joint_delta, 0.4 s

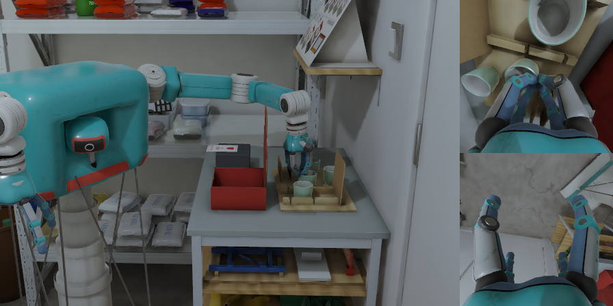R joints 50 87 -29 108 -83 103 125, 408 -437 173, 0 0 -100, 0 100 0, 126, tips 0 -73 123, 72 0 123, 0 72 123, -72 0 123. L joints 58 69 -49 90 -102 91 -56, 516 420 60, 7 7 -99, 5 -100 -7, 2, tips 0 8 123, 6 0 123, 0 -7 123, -7 0 123. Torso joints 353. Base. Camera 1211 -906 608, -55 77 -31, 81 58 0

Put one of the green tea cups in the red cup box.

R500501500501501500501500 L446593543599503423476498t500473479i466500467m500535467r536500467 B500500500
